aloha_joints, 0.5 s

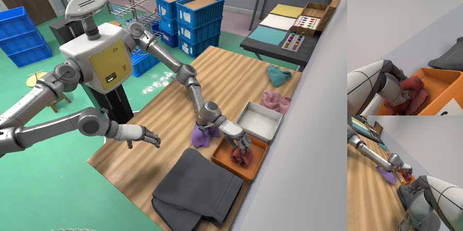R joints 54 89 -52 138 68 -43 36, 555 -244 958, 14 11 -98, 77 61 18, 104, tips 9 -10 133, 25 112 135, 6 113 135, -12 113 132. L joints 57 18 -53 62 -12 -36 73, 896 10 851, 61 -13 -78, -77 16 -62, 11, tips 17 -39 133, 25 -65 136, 6 -66 135, -11 -62 132. Torso joints 604. Base. Camera 917 -448 1601, -41 47 -78, 80 59 -7
[1.002, 0.314, -0.925, 1.076, -0.209, -0.631, 1.268, 0.10, 0.017, -0.039, 0.133, 0.025, -0.065, 0.136, 0.006, -0.066, 0.135, -0.011, -0.062, 0.132, 0.949, 1.550, -0.905, 2.403, 1.188, -0.758, 0.625, 1.00, 0.009, -0.010, 0.133, 0.025, 0.112, 0.135, 0.006, 0.113, 0.135, -0.012, 0.113, 0.132, 0.604, 0.000, 0.000, 0.000]

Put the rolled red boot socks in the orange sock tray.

[0.992, 0.343, -0.953, 1.135, -0.208, -0.664, 1.293, 0.00, 0.018, -0.054, 0.128, 0.023, -0.054, 0.132, 0.006, -0.061, 0.134, -0.011, -0.060, 0.131, 0.950, 1.551, -0.905, 2.403, 1.190, -0.758, 0.625, 1.00, 0.009, -0.010, 0.133, 0.025, 0.112, 0.134, 0.007, 0.113, 0.135, -0.012, 0.113, 0.132, 0.603, 0.000, 0.000, 0.000]
